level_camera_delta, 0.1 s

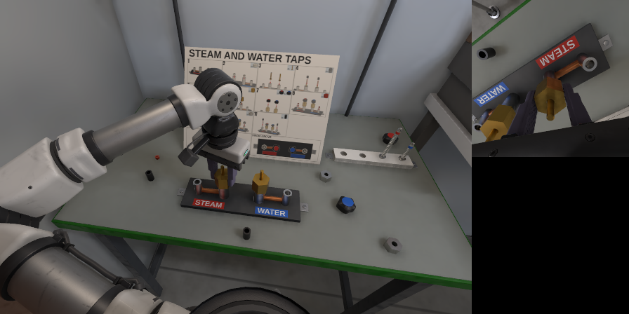R -31 428 349, 0 100 0, -89 0 46, 36. Base. Head 8 46. Camera 515, 0 72 70, 100 0 0

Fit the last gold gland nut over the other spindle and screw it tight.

R500501500500502500490
